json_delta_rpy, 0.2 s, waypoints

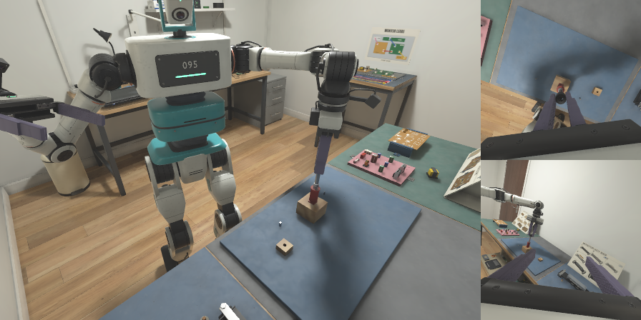R 380 -324 355, 68 72 -15, 73 -64 22, 128. L 548 217 188, 0 0 -100, 72 -69 0, 25. Base. Camera 950 -226 560, -76 38 -53, 45 89 -1

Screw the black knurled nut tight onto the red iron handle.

{"left": {"position": {"x": 0.1, "y": 1.0, "z": -6.0}, "grip": 0.00}}
